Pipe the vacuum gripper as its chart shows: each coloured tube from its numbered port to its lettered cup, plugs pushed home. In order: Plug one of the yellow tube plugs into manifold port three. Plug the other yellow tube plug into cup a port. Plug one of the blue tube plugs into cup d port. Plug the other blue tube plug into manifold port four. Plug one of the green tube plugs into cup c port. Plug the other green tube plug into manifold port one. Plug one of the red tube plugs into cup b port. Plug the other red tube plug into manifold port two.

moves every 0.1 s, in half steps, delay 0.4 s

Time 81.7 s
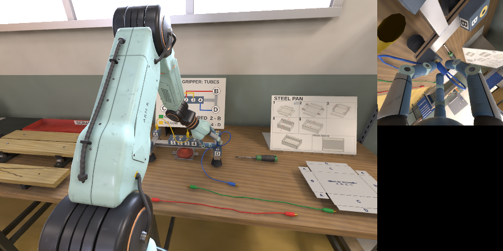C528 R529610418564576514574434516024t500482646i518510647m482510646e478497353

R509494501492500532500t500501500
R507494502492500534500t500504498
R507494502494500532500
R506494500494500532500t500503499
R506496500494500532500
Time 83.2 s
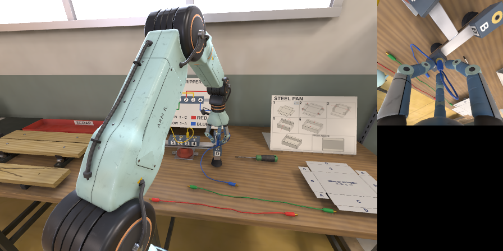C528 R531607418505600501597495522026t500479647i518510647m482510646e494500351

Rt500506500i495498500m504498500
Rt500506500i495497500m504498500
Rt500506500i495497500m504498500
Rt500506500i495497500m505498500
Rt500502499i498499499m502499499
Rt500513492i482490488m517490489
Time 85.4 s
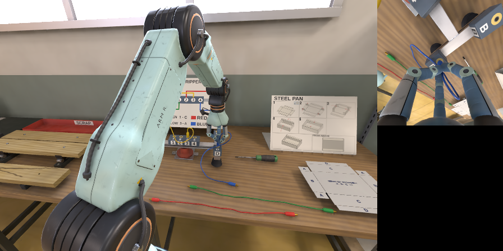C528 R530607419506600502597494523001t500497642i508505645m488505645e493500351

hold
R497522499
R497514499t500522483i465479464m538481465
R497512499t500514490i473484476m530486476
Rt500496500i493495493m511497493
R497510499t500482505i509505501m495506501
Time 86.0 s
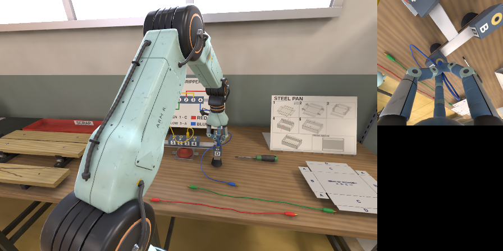C528 R530607418507600502597493523001t500498641i508505645m488504645e493500351

Rt500480505i511507502m492508502
R500506500t500481505i512508503m491509503
R502500499t500493502i507505502
Rt500500501i502501500m498501500
Rt500503500i499500500m501499500
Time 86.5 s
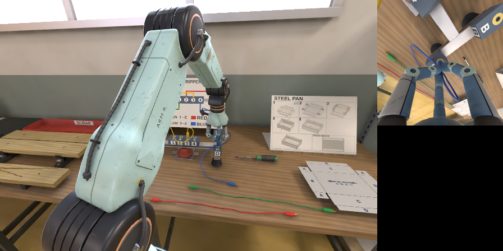C528 R530608418506600501597494523011t500487644i512506644m487506645e493500351

Rt500502499
R500500500
hold
hold
R500498500t500502499i497498499m503498498
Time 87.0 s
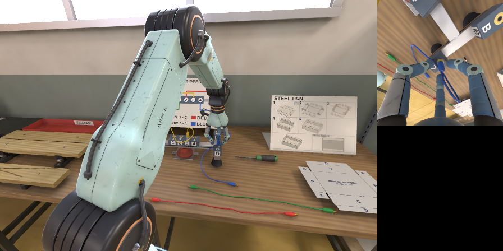C528 R530608418505600501597495523029t500478647i520512647m481511647e494500351

R501496502501502502500t500507497i491495496m510494495
R501496502t500504500i496498500m504497500
Ri498499501
Rt500501502i500500502m500500502
Rt500503501i497498501m503499501
Rt500504500m504498500
Rt500505500i496497500m504498500
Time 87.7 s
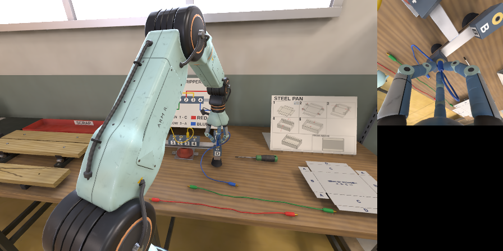C528 R530607419504600501598496522018t500482646i515509646m486508646e494500351

Rt500505500i498498500m499500500
Rt500505500i500500499
Rt500502499i495498498m504498498
Rt500514492i479488487m522488487
Rt500525482i466480471m535481471
Rt500530476i461478461m539479461
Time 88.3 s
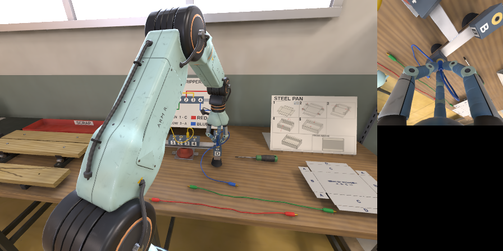C528 R530607419504600501598496522011t500488647i513507647m488507647e494500351

Rt500526481i464481467m535482468
R500504500t500521486i468483473m530484474
Rt500517489i472485478m526486479
R497506499t500513492i476488483m522488484
R497508499t500510495i480490488m518491489
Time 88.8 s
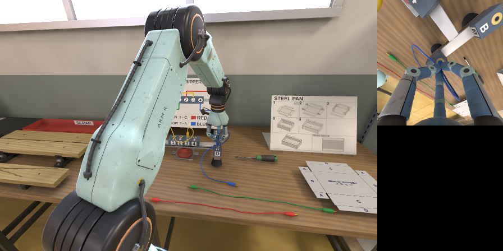C528 R530607418504600501598495522002t500494643i510504646m491504645e494500351

R500510500t500506497i485493491m513494492
R500514500t500502499i490496495m508497496
R499518498t500501500i492497497m506498498
R499522498
R499524498
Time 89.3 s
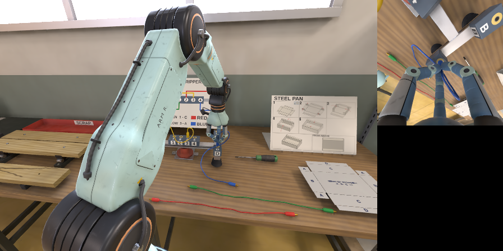C528 R530607418505600502598495522003t500493644i511505646m491504645e494500351

R500524500i492497496
R500526500m507498497
R500526500
R500524500
R500514500498500501500
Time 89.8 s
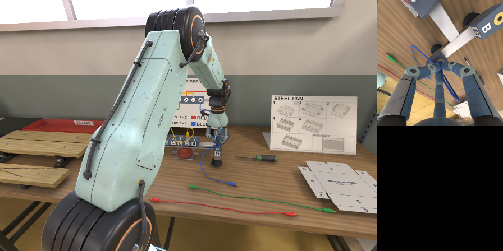C528 R530608418505600502597495522005t500492645i511505647m490504646e494500352

R500504500t500501500i494497498m505498498
R501502502i498499499m502499499
R501502502t500499500i501500500m499500500
R500502500t500497500i503502500m498502500
R500502500t500495500i504503500m496503500
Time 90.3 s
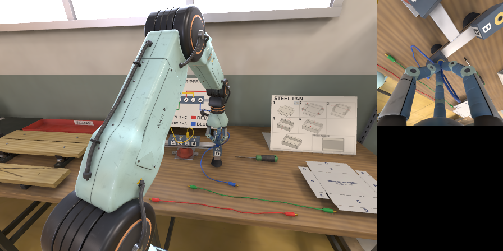C528 R530608418505600502597495522006t500492645i512506646m490504646e494500351

R500500500t500488501i508506500m492506500
R500496500i505504500m492506500
Rt500493501m495504501
hold
hold
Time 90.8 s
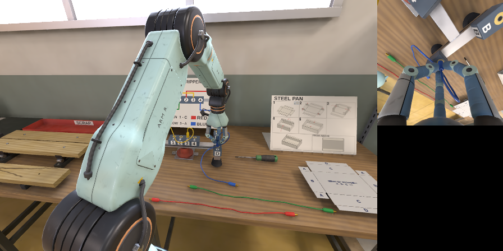C528 R530608418504600501598495522017t500485645i516508646m485507646e494500351

R500492500
R500482500m501500500
R500470500
R500462500499498498500
R500460500495488497500
R500460500490478495500
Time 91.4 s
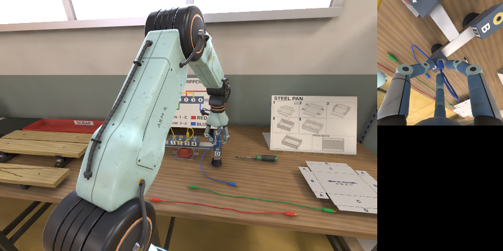C528 R530606418504600501598495522028t500479646i519511646m480511647e493499350

R499466496485472492500
R498470494483470493500
R497472491483468493500
R497476484483466493500
R497486478483466493500
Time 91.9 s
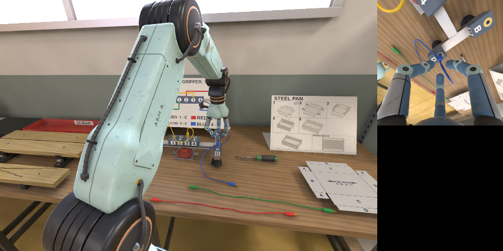C528 R530596418508600497594494533028t500479646i519511646m481511647e491497349

R496496474484468495500
R495504472484468495500
R495510472484468495500
R496516474482468495500
R496518476482468497500
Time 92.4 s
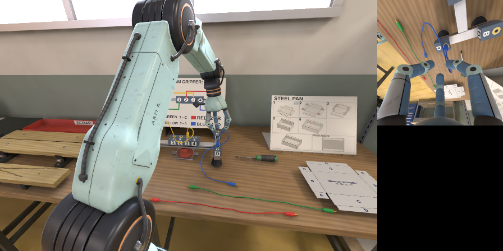C528 R529590413517598486579495561028t500479646i519511646m481511647e488495348

R497520478482468497500
R497520478482468497500
R498520480482468497500
R498522480482468497500
R498524480482468497500
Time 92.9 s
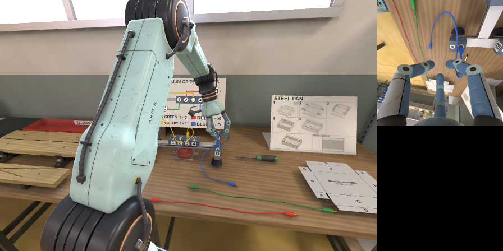C528 R529594406526594477557504582028t500479646i519511646m481511647e485494348

R498524482483468499500
R498522482481468500500
R498522482481468500500
R498524482481468500500
R498524482481468500500
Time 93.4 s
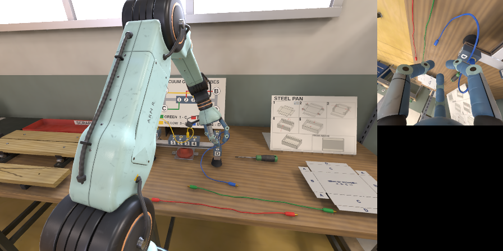C528 R528600400536589472530517594028t500479646i519511646m481511647e483495350

R499524484481468500500
R499524484481468500500
R501526483481468500500
R501524483481470500500
R501524483481470500500
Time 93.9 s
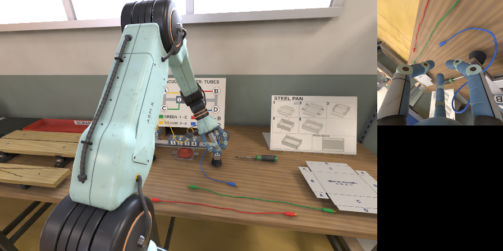C528 R528606396546583469502534594028t500479646i519511646m481511647e482497352

R501524485482470502500
R501526485482470502500
R501524485479470501500
R502526487479468501500
R504526486480468502500
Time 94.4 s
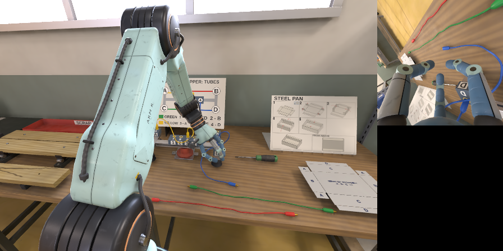C528 R529613391555578469475551583028t500479646i519511646m481511647e480499355

R504524486482470502500
R504526486479470501500
R504526488479470501500
R505526490480470502500
R507526489480470502500
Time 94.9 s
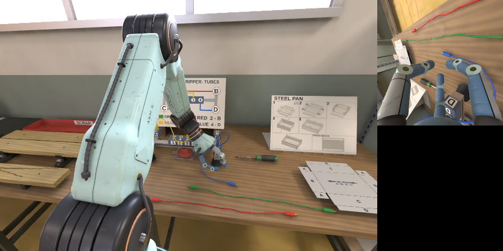C528 R530619387562573472453564561028t500479646i519511646m481511647e480502358

R510526491480470502500
R513524494484476501500
R515524495487480500500
R509514497492488501500
hold
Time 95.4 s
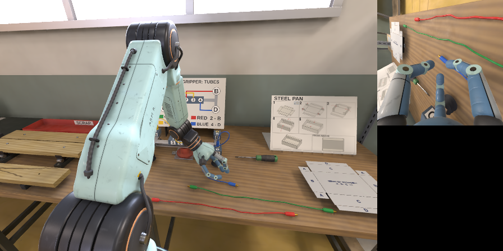C528 R532626384569569477439572532028t500479646i519511646m481511647e480506361

R500500500
hold
hold
R519518506502512499500
R537534511502522499500
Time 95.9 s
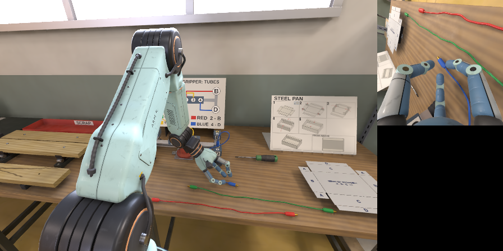C528 R534630384571567479435574518028t500479646i519511646m481511647e481508363

R534534508500518500500
R521526499
R511518494
R507516496
R506508498
hold
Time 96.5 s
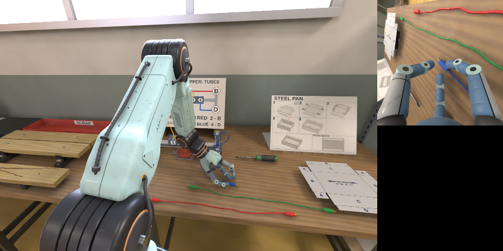C528 R540636385569567472438574526028t500479646i519511646m481511647e486516367

Ri500502501m499502501
Rm498503501
Ri501503501
Ri501503501
Rm498504501
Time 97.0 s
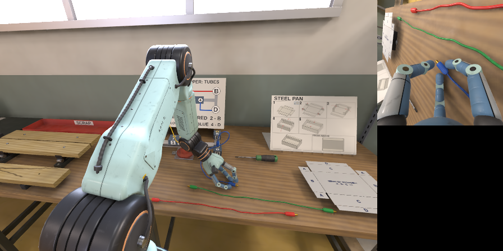C528 R541638384569567472438574526026t500479646i518510646m482510646e487517368

Ri501504501
hold
R500500500m498505501
R499496498t500504500i497500501m503501501
R499500498500502500500i497499501m503499501
R498506501t500504500i496497500m504498500
R498508501t500504501i496497500m505497500
R498508501t500502499i496498498m504498498
Rt500506497i492496496m508497496
Ri492497496m508498496
R500502500
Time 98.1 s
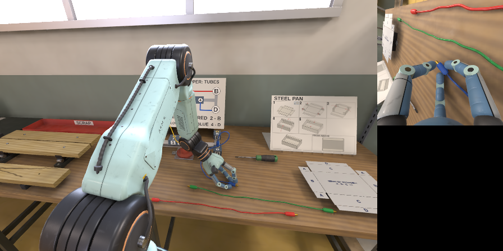C528 R541639384569567471438574526019t500483646i515508647m484508647e487518368

hold
Rt500501500
hold
hold
hold
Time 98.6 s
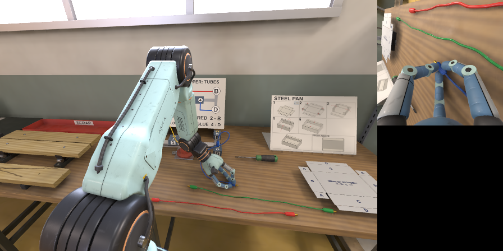C528 R541639384569567471438574526010t500489644i513504645m487505645e487518368

R500496500
R500490500
R500486500
R500482500
R500478500
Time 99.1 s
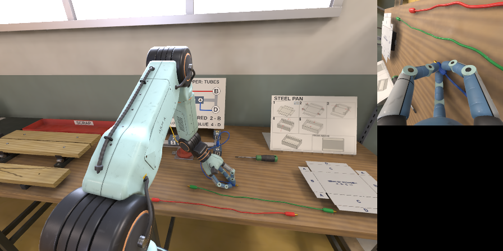C528 R541639384569567471438574526010t500489644i513504645m487505645e487518368

R500474500
R500470500
R500468500i493499498
R500480500
hold
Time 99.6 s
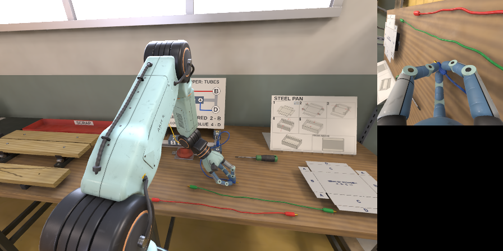C528 R541634384569567471438574526010t500489644i513504645m487505645e486514365

Ri493499497
hold
hold
R487484504508504506500t500502499i492498496m508498497
R472470509517510513500
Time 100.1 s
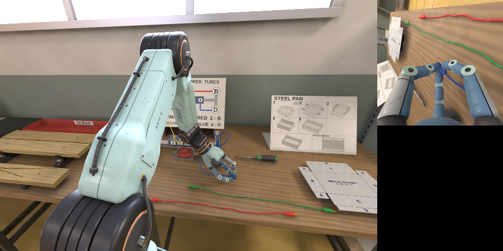C528 R541629384568567471438574526010t500489644i513504646m487505645e486511363

R465464514523514520500
R468466517526514521500
R471466520526516523500t500501500i492499496
R472468524526516523500
R473470528526516523500
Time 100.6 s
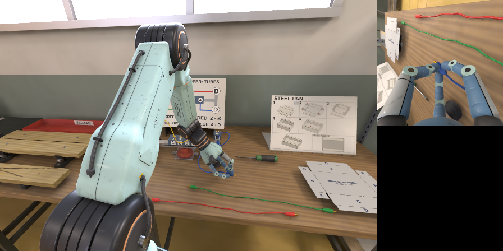C528 R536625386561575475434566537009t500490644i512504645m487505645e484504358

R473472528526514523500
R474472530526514523500m509498496
R476474531526516523500
R475474533526516523500
R476476535526514523500
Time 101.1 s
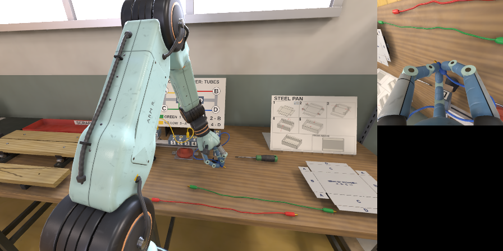C528 R527617393541590489430539560009t500490644i512504645m487505645e483493347

R478476535528516522500i491499497
R480478536529516524500
R478480537526514523500i491500497
R478482537526514523500
R479482538526516523500
